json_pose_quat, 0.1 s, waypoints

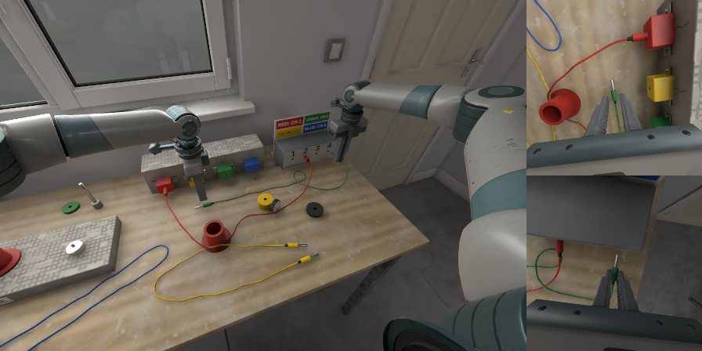R 672 -547 58, 0 0 -100, 0 -100 0, 12. L 655 -4 65, 0 0 -100, 100 0 0, 24. Base. Camera 135 -31 590, 69 -25 -68, -34 -94 0
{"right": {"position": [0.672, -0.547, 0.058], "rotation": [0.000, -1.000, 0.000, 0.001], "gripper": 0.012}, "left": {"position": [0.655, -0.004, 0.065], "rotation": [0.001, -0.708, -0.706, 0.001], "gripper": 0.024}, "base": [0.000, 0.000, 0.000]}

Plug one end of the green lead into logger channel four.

{"right": {"rotation": [-0.001, -1.000, -0.006, -0.001], "gripper": 0.000}, "left": {"position": [0.655, -0.005, 0.065], "rotation": [0.001, -0.708, -0.706, 0.003]}}
